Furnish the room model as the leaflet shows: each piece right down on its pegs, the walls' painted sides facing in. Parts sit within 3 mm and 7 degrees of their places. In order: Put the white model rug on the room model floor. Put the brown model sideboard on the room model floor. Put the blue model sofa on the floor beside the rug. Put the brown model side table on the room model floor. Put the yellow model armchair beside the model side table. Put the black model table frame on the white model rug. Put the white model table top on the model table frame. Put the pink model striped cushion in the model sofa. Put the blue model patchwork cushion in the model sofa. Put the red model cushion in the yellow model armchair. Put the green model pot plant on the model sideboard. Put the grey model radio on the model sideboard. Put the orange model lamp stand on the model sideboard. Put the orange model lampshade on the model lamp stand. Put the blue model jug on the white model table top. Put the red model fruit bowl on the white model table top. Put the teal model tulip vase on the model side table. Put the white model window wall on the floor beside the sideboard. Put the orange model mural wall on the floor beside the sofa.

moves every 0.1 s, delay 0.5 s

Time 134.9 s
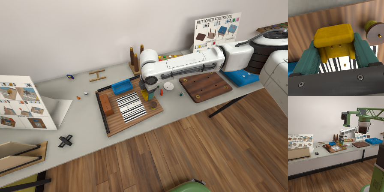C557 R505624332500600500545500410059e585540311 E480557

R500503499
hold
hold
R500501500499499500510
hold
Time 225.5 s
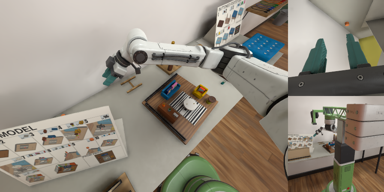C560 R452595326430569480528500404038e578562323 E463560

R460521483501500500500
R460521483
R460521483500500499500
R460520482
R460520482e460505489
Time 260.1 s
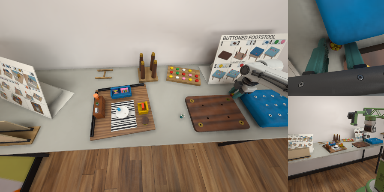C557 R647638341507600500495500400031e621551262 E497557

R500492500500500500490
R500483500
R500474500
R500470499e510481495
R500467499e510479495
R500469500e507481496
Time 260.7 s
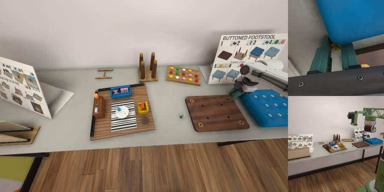C557 R647638341507600500495500400021e621551262 E497557

R500482500
R500496500
hold
hold
hold
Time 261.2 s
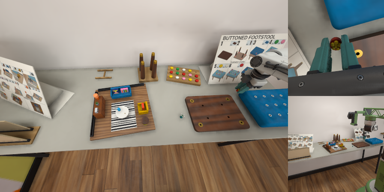C557 R647623341507600500495501400021e626543259 E497557

B500502500
B499506500
B499513499
B499520499
B498526499
B497532499
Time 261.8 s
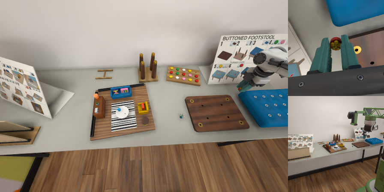C557 R647621341507600500495500400021e627541259 E497557

B497539498
B497544498
B496549498
B496553498
B496557498
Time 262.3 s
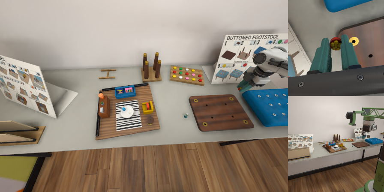C557 R647621341507600500495500400021e626541259 E497557

B496560498
B495562498
B495563498
B495564497
B495565497
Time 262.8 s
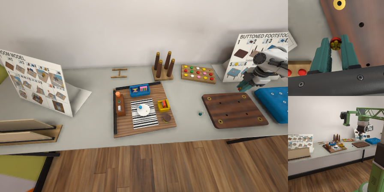C557 R647621341507600500495500400021e627541259 E497557

B495565498
B496563498
B496561497
B496558497
B496555498
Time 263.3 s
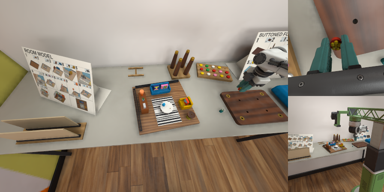C557 R647621341507600500495500400021e627541259 E497557

B496551498
B496546498
B497541499
B497535499
B498529499
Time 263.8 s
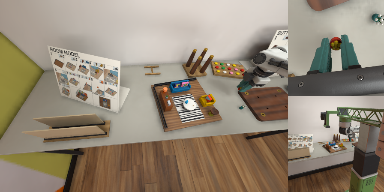C557 R647621341507600500495500400021e627541259 E497557

B498523499
B499517499
B499510500
hold
hold
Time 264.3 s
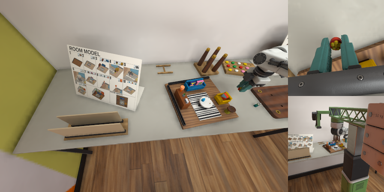C557 R647621341507600500495500400021e627541259 E497557

hold
hold
hold
R496495497
R492489494
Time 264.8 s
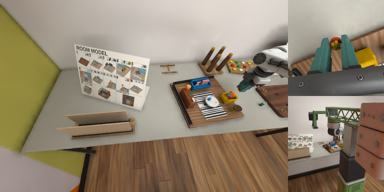C557 R647621341507600500495500400021e627541259 E497557

R485481489
R477478485500501500500
R469480481
R463486478500501501500e512489480
R459495477e510493481
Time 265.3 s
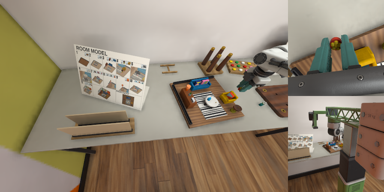C557 R646620340507600500495500400021e627541258 E497557

R458503477499501501500e506500487
R457510479e503506492
R458512482500501500500e501507496
R461515485500501500500e500510497
R467514488e498509502
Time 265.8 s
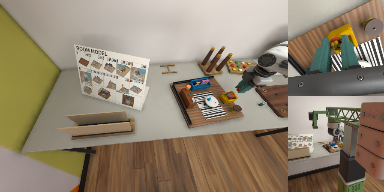C557 R631611331507600501494501400021e634535248 E497557

R476510492
R485506495
R493503497
R496502498
hold
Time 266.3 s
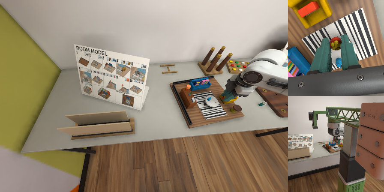C557 R610616321507600500492501400021e636537243 E497557

hold
hold
R501502501500501500500
R501505502
R501507501
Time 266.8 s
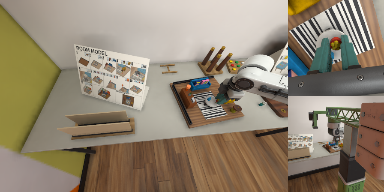C557 R603619319507600500492501400021e635540244 E497557

R500507500
R500506500
R500505500
R500504500
R500504500
hold
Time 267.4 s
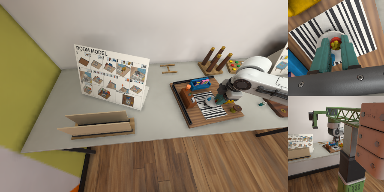C557 R604622319507600500491500400021e635541244 E497557

hold
R500500500500500500510
hold
hold
hold
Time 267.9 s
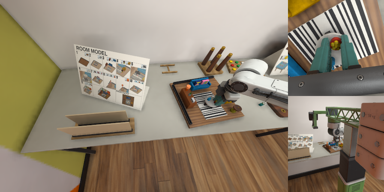C557 R604624319507600500491500400021e634543244 E497557

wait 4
R500499500
R500494500
R500489500
R500487500
R500488499
R500492499
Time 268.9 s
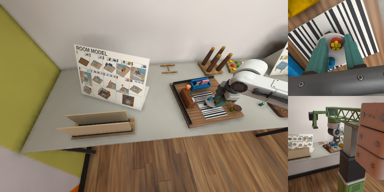C557 R604624319507600500491500400031e634543244 E497557

R500497500
hold
hold
R507497500500499500507
R516493500
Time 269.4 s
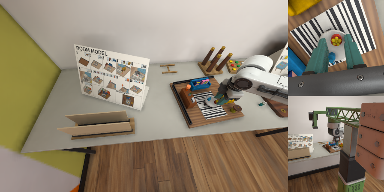C557 R604619319507600500491500400031e635540244 E497557

R528488500500497499500
R538485501500495498500e506484490
R547486501500493497500e506483489
R550490501500492497500e505488489
R552497501500493497500e503495493
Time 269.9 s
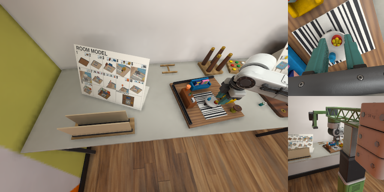C557 R606618319507600500492500400031e635540243 E497557

R552503502500493497500e502498494
R551509502500493497500
R551512501500494497500
R550513502501495498500
R549515502501495498500
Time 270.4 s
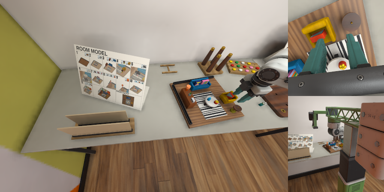C557 R629612320511599501503500400038e638533238 E497557

R549515502500495497500e495509509
R549515502500495497500e493509512
R547514502501495498500e492511514
R542513501501495498500e492513517
R530509501501496498500
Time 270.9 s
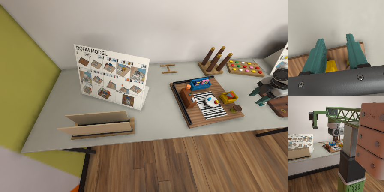C557 R656618321515599503514500401038e638536237 E497557

R517506502500497498500
R509502501
R503502501
hold
R500500500
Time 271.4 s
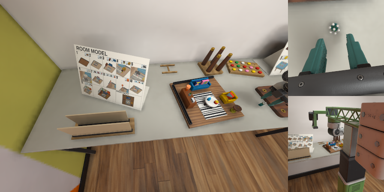C557 R680625322518598504523500403038e635542244 E497557

hold
hold
R500507502501499500500
R499514503501498500500
R499517503
R500514501
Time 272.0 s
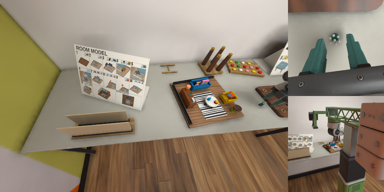C557 R684627322519598505525500403038e633544247 E497557

R500508500
R500502500
hold
R500500500500500500478
hold
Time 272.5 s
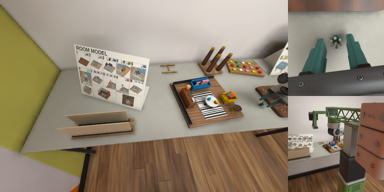C557 R684632323519598506527501404038e631547249 E497557

hold
hold
hold
hold
hold
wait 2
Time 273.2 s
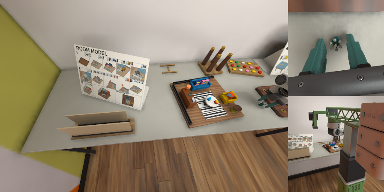C557 R684634323519598506527501404036e630549250 E497557

R499500500500500499495
hold
hold
hold
hold
hold
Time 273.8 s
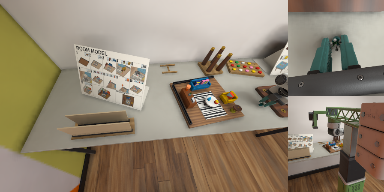C557 R684634323519598506527500404020e630549250 E497557

hold
hold
R501500499
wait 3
R497494499500501500500
R492488498500503500500
R480482495500507500500e513483481
R467481491500510501500e515480474
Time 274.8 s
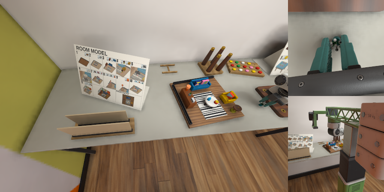C557 R684634323520598506527500404020e631549249 E497557

R459480488500513501500e514481474
R455479487500515501500e511483477
R453479487500517500500e508486482
R453479488500518500500e506487488
R452482489499518501500e503490494
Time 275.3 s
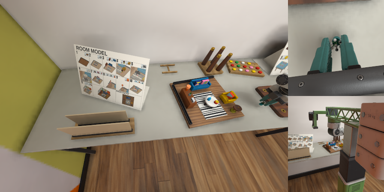C557 R678628322520598504520500402020e634545245 E497557

R452484489499518501500e502491496
R453487491500515500500
R457494493499512500500
R469497496499507501500
R480501498500503501500
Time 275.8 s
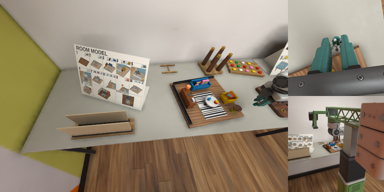C557 R654617315521598499491501400020e640536233 E497557

R490501499
R495500500
R498500500
hold
hold
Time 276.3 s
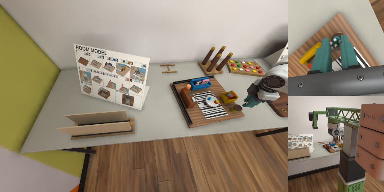C557 R633613311520598494470500405020e640533233 E497557

hold
R500503501
R500506501499500500500
R500507501
R500506500
R500506500
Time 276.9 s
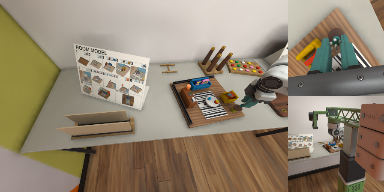C557 R631613311520598494470501405020e640534233 E497557

R500506500
R500505500
R500504500
hold
hold
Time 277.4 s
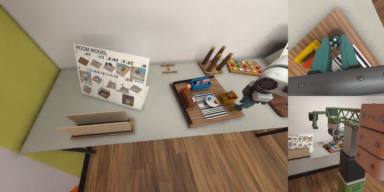C557 R631616311520598494470500405020e639536234 E497557

R500501499500500500510
hold
hold
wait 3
R499496500
R499489500
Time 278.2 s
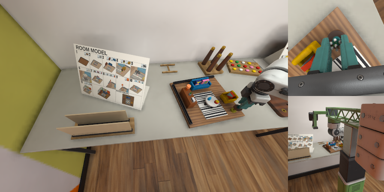C557 R631618311520598494470500405020e639537234 E497557

R500484500
R501483500e501488500
R500488500e501488499
R500494500e500496501
hold
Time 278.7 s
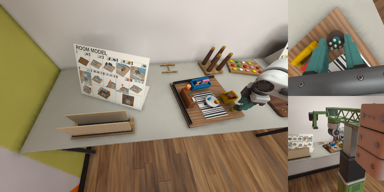C557 R631618311520598493470500405030e639537234 E497557

hold
hold
R492498498
R482497497
R468495496
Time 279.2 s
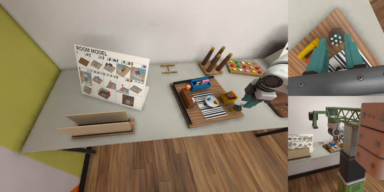C557 R631612311520598494470500405030e640534234 E497557

R457494496501499501500e498498507
R450493495501498501500e497498510
R448493495500497501500e495500515
R446494495500497502500e494502517
R446495496500496502500e492504520
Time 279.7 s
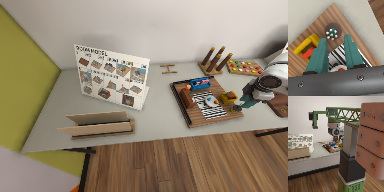C557 R626611310520598494470500405030e640534234 E497557

R446495496500496502500e490505523
R446496496500496503500e489504524
R446496495500496503500
R446495495500495503500
R446496495501495503500
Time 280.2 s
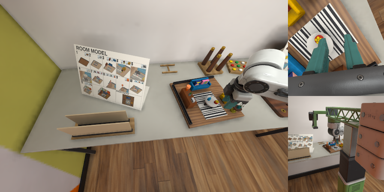C557 R599608308518598496474500403030e637534240 E497557

R447496494501495503500
R447496494500495503500e476505532
R447496494500495502500e474503533
R446496494500495503500e470505533
R446496495500495503500e468506532
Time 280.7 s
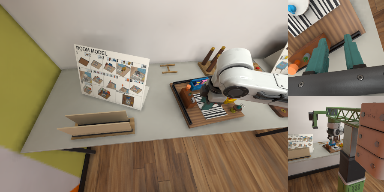C557 R570605305514599497482500402030e631536254 E497557

R446496495500496503500e466506531
R446496494500496503500e463505530
R446496494500496503500e460503529
R447496494500496502500e458503527
R447495495500496502500
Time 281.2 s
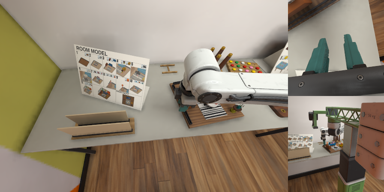C557 R541604302509600499491500400030e618540271 E497557

R446496496500496503500
R446497496500496503500
R446496496501496502500
R446497496501497502500e449497515
R446498496500497502500
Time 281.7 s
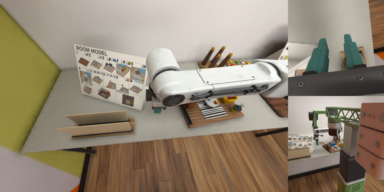C557 R512601299506600500499500400030e597542287 E497557

R447500497500497502500
R447501497
R449503497500499501500
R454504497500499501500e455500499
R467504498e469499498
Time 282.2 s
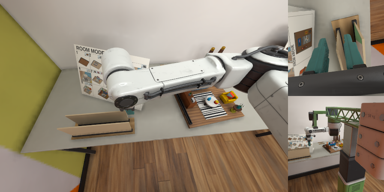C557 R483600297502600500505500400030e571543297 E497557

R480503499e482500498
R491502499e492501499
R496501499
hold
hold
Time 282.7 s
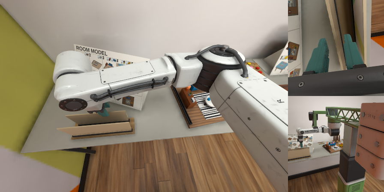C557 R457601295501600500509500400030e544543298 E497557

hold
R500504498500499500500
R500510497
R500515497
R500517499
R500514500
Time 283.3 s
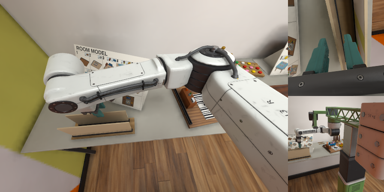C557 R453602295500600500509500400030e539543298 E497557

R500510500
hold
R500501500
R500500500500500500470
hold
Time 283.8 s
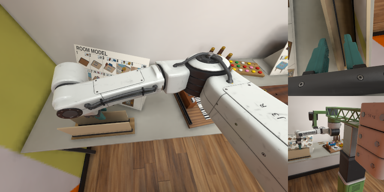C557 R453609294500600500509500400030e539547297 E497557

hold
hold
hold
hold
hold
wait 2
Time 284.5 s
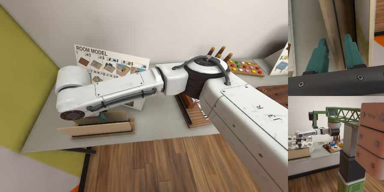C557 R453611294500600500509500400030e538549297 E497557

hold
R500491500
R502483500
R513479500500501501500e515486505
R526480500500503500500e527489505
R539482501500504500500e539494503
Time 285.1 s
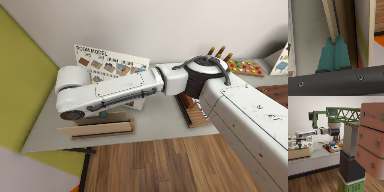C557 R453611294500600500509500400004e538549297 E497557

R547485501500505500500e548495501
R552486502500506500500e552496498
R553487502500507500500e552495495
R553486503499507500500e551493492
R552486503499507500500
